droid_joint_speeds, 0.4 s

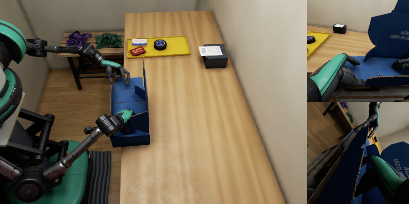R joints 43 22 -29 96 57 -76 -60, 562 -59 875, 40 1 -92, 4 100 2, 92, tips 12 -7 124, 20 103 124, 6 97 125, -10 41 62, -21 40 57. L joints 5 46 -5 123 46 -49 59, 507 186 897, 23 -67 -70, -96 -27 -5, 57, tips 16 -17 127, 23 -87 129, 6 -91 126, -10 -40 64, -21 -39 57. Torso joints 231. Base. Camera 635 -650 1775, 3 63 -78, 100 -5 0

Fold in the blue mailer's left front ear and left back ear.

[0.00, 0.00, 0.00, 0.00, 0.01, 0.00, -0.01, 0.14, 0.000, -0.015, -0.002, 0.000, 0.006, 0.000, 0.000, 0.008, 0.000, 0.001, 0.001, -0.007, -0.001, 0.003, -0.006, 0.43, -0.34, -0.31, -0.14, -0.48, -0.40, 0.36, 0.06, -0.002, 0.085, -0.004, 0.002, -0.038, -0.007, 0.000, -0.033, -0.002, 0.000, 0.000, 0.006, -0.001, 0.000, 0.006, 0.000, 0.000, 0.000, 0.002]
